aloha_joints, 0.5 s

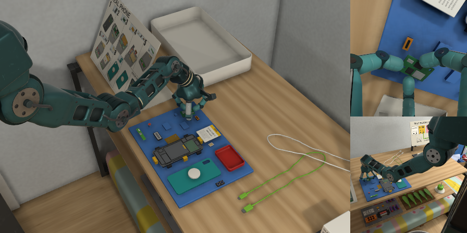R joints 6 38 56 -23 -60 -143, 634 -96 35, 1 0 -100, -79 61 0, 29, tips 0 -17 135, 22 13 137, -22 13 137. Torso joints 697. Base. Camera -262 -603 1041, 60 38 -70, 49 -87 -5
[0.105, 0.656, 0.985, -0.398, -1.051, -2.493, 0.20, 0.000, -0.017, 0.135, 0.022, 0.013, 0.137, -0.022, 0.013, 0.137, 0.697, 0.000, 0.000, 0.000]

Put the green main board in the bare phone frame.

[0.173, 0.590, 1.127, -0.649, -1.449, -1.953, 0.10, 0.000, -0.017, 0.135, 0.018, 0.010, 0.134, -0.017, 0.010, 0.134, 0.697, 0.000, 0.000, 0.000]
